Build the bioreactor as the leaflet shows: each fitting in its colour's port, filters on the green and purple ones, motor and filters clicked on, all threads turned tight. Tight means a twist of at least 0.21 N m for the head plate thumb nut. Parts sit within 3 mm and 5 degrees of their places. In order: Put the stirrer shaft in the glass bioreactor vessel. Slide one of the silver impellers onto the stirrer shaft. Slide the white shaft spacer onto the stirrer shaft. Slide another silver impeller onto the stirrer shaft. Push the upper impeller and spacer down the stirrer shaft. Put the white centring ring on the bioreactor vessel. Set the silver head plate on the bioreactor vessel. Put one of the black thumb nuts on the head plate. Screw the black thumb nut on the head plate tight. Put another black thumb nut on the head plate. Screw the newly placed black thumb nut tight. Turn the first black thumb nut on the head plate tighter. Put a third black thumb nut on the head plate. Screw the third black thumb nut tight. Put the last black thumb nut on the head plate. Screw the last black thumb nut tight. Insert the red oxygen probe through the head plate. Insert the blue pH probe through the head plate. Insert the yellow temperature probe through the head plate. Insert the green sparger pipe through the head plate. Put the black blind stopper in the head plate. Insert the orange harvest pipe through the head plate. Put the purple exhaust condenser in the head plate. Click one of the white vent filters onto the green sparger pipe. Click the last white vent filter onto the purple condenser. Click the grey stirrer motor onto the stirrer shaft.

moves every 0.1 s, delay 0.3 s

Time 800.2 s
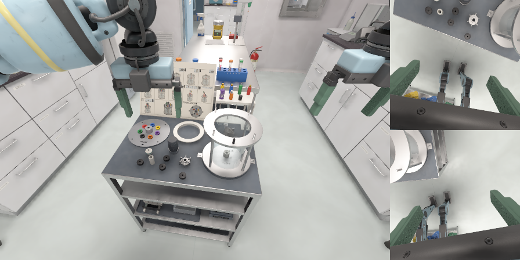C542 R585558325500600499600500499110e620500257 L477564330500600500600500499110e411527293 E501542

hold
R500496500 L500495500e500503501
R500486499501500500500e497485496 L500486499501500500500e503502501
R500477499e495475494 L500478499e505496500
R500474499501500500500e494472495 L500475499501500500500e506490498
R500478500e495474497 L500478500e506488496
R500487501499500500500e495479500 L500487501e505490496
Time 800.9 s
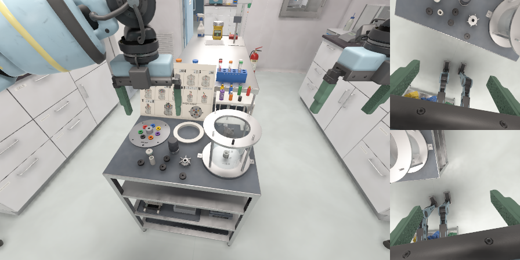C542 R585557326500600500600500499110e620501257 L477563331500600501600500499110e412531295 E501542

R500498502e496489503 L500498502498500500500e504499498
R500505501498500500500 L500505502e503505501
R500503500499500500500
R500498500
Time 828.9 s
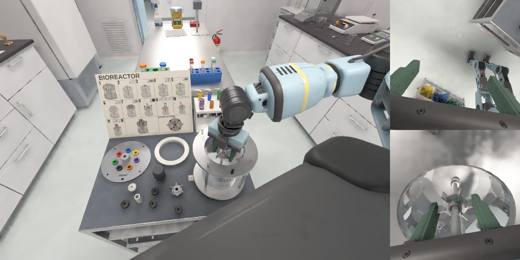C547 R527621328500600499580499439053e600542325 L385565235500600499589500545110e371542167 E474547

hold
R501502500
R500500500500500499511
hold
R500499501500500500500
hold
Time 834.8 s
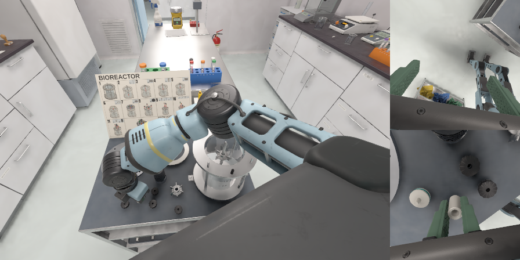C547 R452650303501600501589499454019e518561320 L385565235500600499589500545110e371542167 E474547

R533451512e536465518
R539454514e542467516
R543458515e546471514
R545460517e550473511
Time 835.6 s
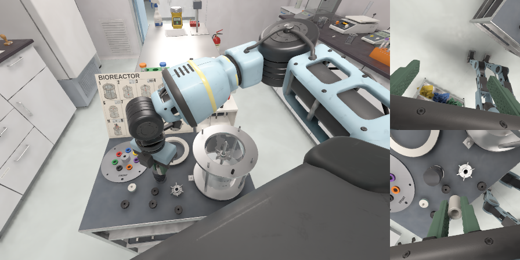C547 R479613313500600500589500454019e546537331 L385565235501600499589500545110e371542166 E474547

R553472520e560490490
R555476521e560495486
R554480520e556500483
R549486518e549503482
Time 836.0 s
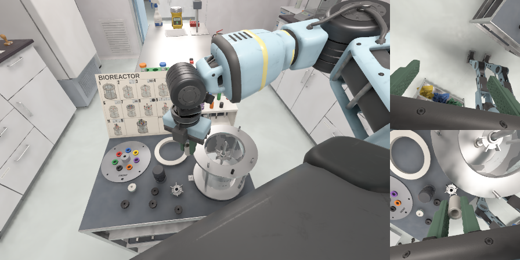C547 R501600321500600500589500454019e571529331 L385565235500600500589500545110e371543166 E474547

R542493516
R528502511
R515508506
hold
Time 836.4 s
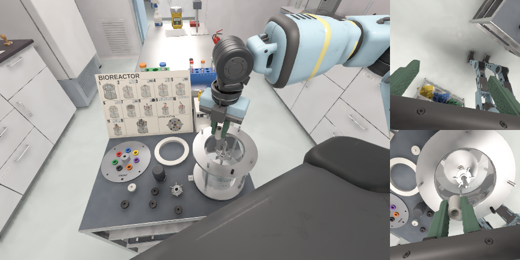C547 R523592328500600500589500454019e596528324 L385565235500600500589500545110e371542166 E474547

R501502501
hold
hold
R498502496
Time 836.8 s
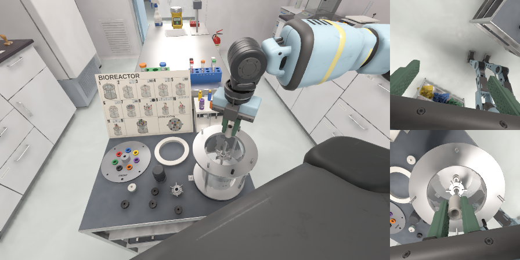C547 R529594331500600499589499455019e604531321 L385565235500600499589500545110e371542166 E474547

R496504493
R496506492
R497507494
R498508497
R499509499
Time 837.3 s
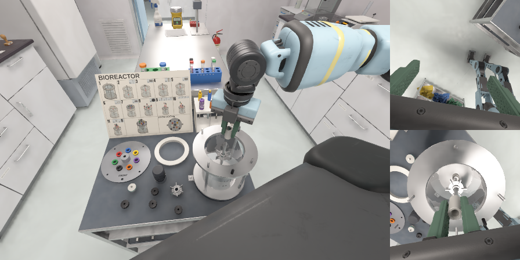C547 R528595329500600499589499454019e603532321 L385565235500600499589500545110e371542166 E474547

R500510500
R500510500
R501512500
R501514500
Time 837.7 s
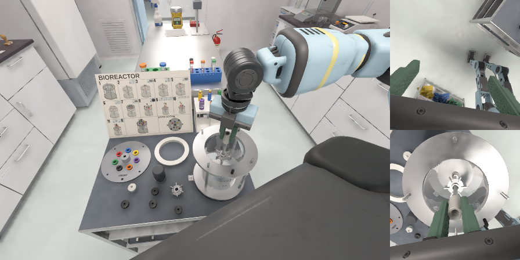C547 R527598328501600499589499454019e602533322 L385565235500600499589500545110e371542167 E474547

R500518501
R500521500e495506503
R500520500e497504502
R500516500
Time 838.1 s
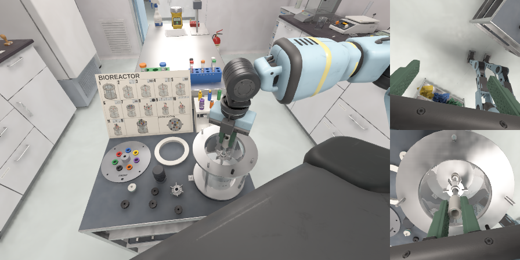C547 R527604328501600499589499454019e602535323 L385565235500600499589500545110e371542167 E474547

R500511500
R501508500
R500502501
hold
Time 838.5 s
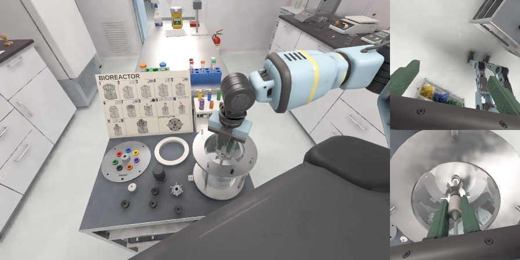C547 R527613328500600500589500454019e601538324 L385565235500600500589500545110e371543167 E474547

hold
R500500500500500500517
hold
hold
hold
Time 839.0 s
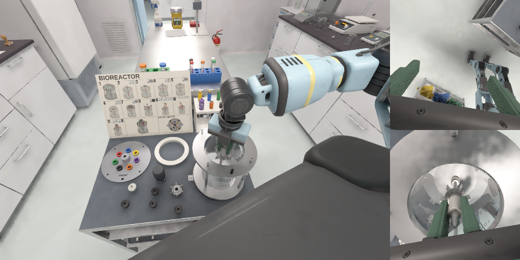C547 R527615328501600500589499454019e600539324 L385565235500600499589500545110e371543167 E474547

hold
hold
hold
hold
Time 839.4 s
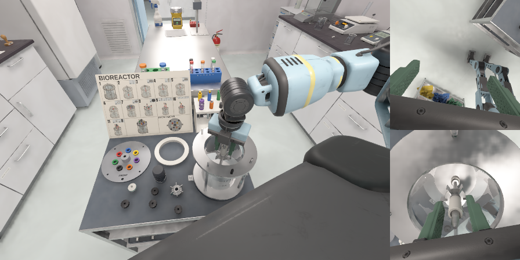C547 R527615328501600500589499454036e600539324 L385565235500600499589500545110e371543167 E474547

R500492500
R500484500
R500475500
R498469499
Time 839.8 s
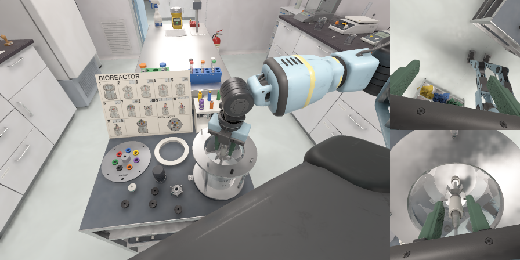C547 R527615328501600500589499454036e600539324 L385565235500600499589500545110e371543167 E474547

R491463496
R481461492500499499528e484477504
R464469486500497499500e464475511
R450483480500496500500e450480515
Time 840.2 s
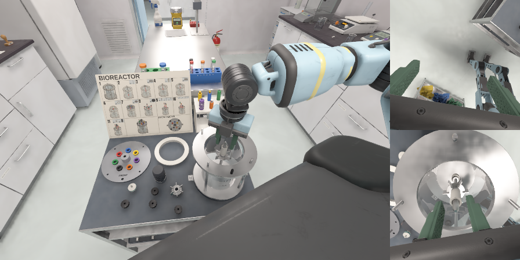C547 R527604328500600500589500454036e602536323 L385565235500600499589500545110e371543167 E474547

R446504478499497500500e442493516
R448519479500497500500e442501514
R456537482500497500500e445511511
R464549486500498501500
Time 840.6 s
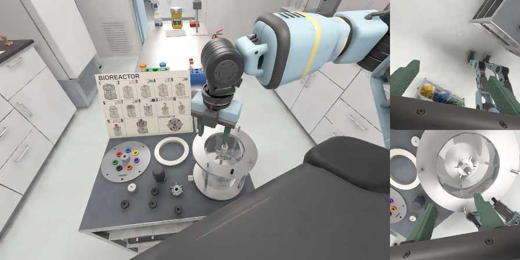C547 R513591322501600500591499458064e588526327 L385565235500600499589500545110e371542167 E474547

R473556490500498501500
R481561492
R487562495e475534503
R492561497500499501500e480533501
